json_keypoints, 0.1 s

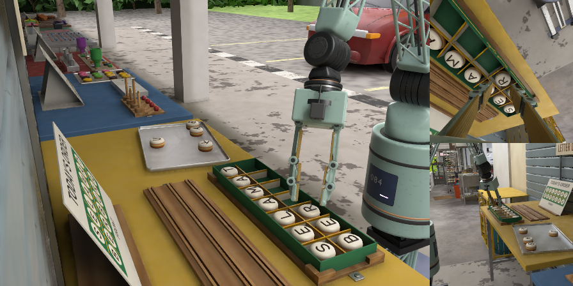R 641 236 75, 30 30 -90, -70 71 0, 53. Camera 1198 912 532, -39 -85 -36, -91 42 -1
{"arm": {"points": [605.0, 200.0, 183.3, 667.0, 210.4, 74.7, 615.6, 262.6, 75.0]}}

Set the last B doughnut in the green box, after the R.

{"arm": {"points": [603.7, 185.9, 207.3, 668.6, 192.3, 98.7, 612.5, 251.1, 99.1]}}
